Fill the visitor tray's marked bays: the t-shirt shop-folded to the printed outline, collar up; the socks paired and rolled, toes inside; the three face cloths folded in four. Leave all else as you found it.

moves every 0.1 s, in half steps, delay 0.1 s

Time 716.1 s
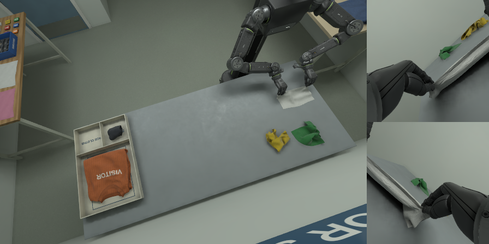C570 R668784407521585451533447422000t512535604i519541605m504542606r490538603l477540592e576744447 L717784423512585449481553583000t514465604i518455606m503462605r490462602l477460592e769725494

R490522525494500499500 L495524527494500499500e498538522
R490522525 L495522529e498532520
R489522527496500498500 L493522529494500499500e498532520
R489522527496500498500 L493522529e496532520
R488520525494500499500 L493522527496500498500e496532520
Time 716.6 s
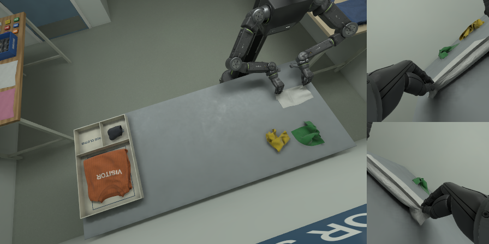C570 R666789412522583449532444424000t512535604i519541605m504543606r490538603l477540592e575747450 L715789428512583445482556581000t514465604i518455606m503462605r490462602l477460592e769732498

R490518523 L494518523496500498500e496528520
R492514519496500498500 L496516520e496526518
R493512515 L498512516e498520516
Re497512512 L499508510498500500500
R496504504
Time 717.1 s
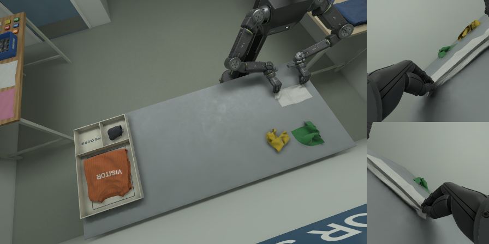C570 R665792416523581446532441425000t512535604i519541605m504543606r490538603l477540592e574750453 L714792432513581443482558579000t514465604i518455606m503462605r490462602l477460592e768738502

hold
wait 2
L500500504
hold
R498492498 L502492500502500500500
R499482494502500502500 L504482496504500500500e505498508
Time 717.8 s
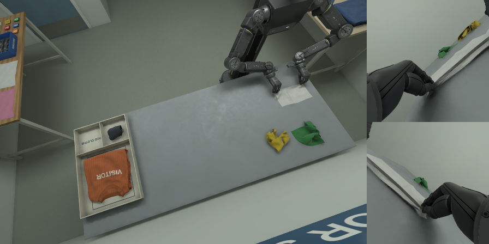C570 R665792417523581446532442425000t512535604i519541605m504543606r490538603l477540592e574751454 L714793433512581443482559579000t514465604i518455606m503462605r490462602l477460592e768739503

R503470488504500504500 L505470489506500501500e507496513
R504462483508502503500 L507462485508498501500e510496515
R506454479509502505500 L506456479510500501500e509492511
R508450475511500505500 L508452475510500501500
R507448473511500505500 L509448471510500503500
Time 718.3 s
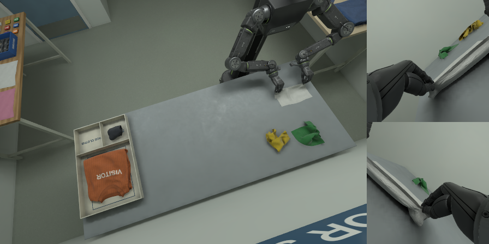C570 R666785413521584450532446422000t512535604i519541605m504543606r490538603l477540592e574747451 L715786429512584447481554582000t514465604i518455606m503462605r490462602l477460592e769738505

R509450469508500503500 L509448471508500503500
R509450467 L511450469506500501500
R511450467504500502500 L511452469504500500500
R511450465e510470475 L511452465504500500500
R510450463502500502500 L512452463
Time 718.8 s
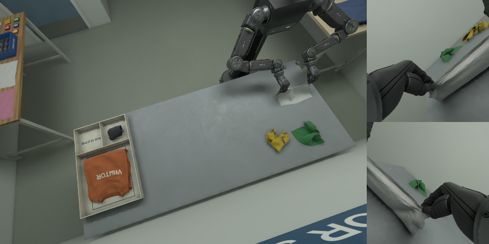C570 R669775407519587455534451420000t512535604i519541605m504543606r490538602l477540592e576742446 L717775422511587452481549585000t514465604i518455606m503462605r490462602l477460592e771732503

R510454461502500502500 L512454461
R512458459 L514458460502500502500
R512464457i495475485 L514464458e500472480
R512468457m501486492 L514468458
R512472455 L516472454498500498500
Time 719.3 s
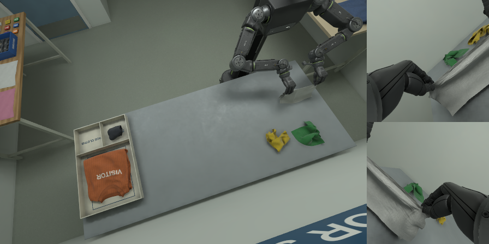C570 R671766398518588456534453419000t512535604i519541605m504543606r490538603l477540592e579736441 L720766413510588454480547586000t514465604i518455606m503462605r490462602l477460592e772727499

R513474452498500498500 L516474454
R515476450496500498500e519486486 L515478452496500498500
R515478450494500499500e519484486 L517478452494500499500
R513482448494500499500e521486486 L517482450
R515484448494500497500 L519484448494500499500
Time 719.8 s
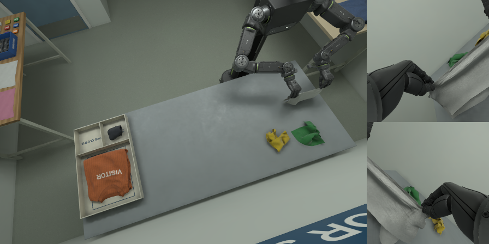C570 R674761388519587455534451420000t511535604i519541605m502542606r490538603l477540592e583733438 L723762404511587452481549585000t514465604i518455606m503462605r490462602l477460592e770724495

R513486448 L517486450
R513488452496500498500 L515488452496500498500
R510492461496500498500 L512492461496500498500
R507496469 L511496471
R504496482 L506498483e493496489
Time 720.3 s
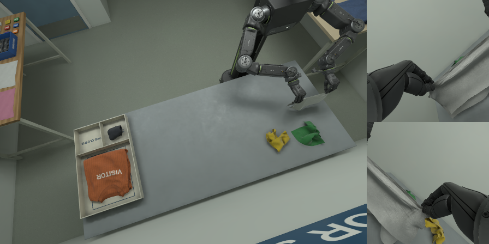C570 R678759377520586452533448421000t511535604i519541605m502542606r490538603l477540592e587731436 L727759393512585449481552583000t514465604i518455606m503462605r490462602l477460592e768723491

hold
hold
hold
hold
hold
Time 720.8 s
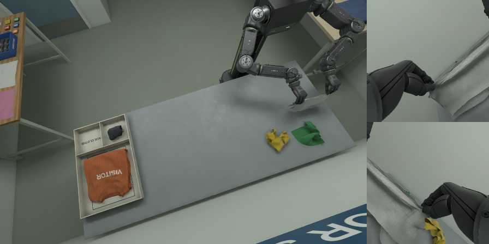C570 R679758375521585452533447422000t511535604i519541605m502542606r490538602l477540592e589731435 L727759390512585449481553583000t514465604i518455606m503462605r490462602l477460592e767722490

hold
hold
hold
hold
hold
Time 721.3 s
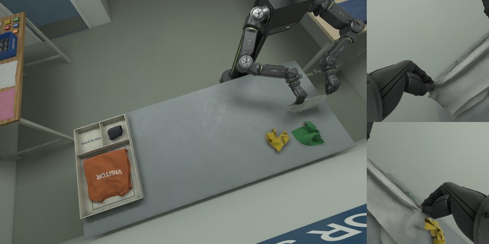C570 R679758375521585452533447422000t511535604i519541605m502542606r490538603l477540592e589731435 L728759390512585449481553583000t514465604i518455606m503462605r490462602l477460592e767722490

hold
hold
hold
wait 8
R493498511 L497498512
R490496521504500502500 L492496523504500502500
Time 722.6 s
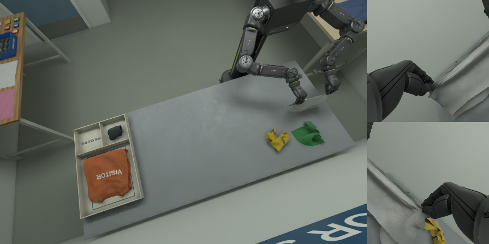C570 R679758375521585452533447422000t511535604i519541605m502542606r490538602l477540592e589731435 L728759390512585449481553583000t514465604i518455606m503462605r490462602l477460592e767722490

R483494536506500503500 L488494537506500503500
R481492548509500505500e478488502 L483492548510500503500
R478492558511500505500e476486502 L480492558512500503500
R476492565513500505500 L476492565514500503500
R474494567515500507500 L477494569514500503500
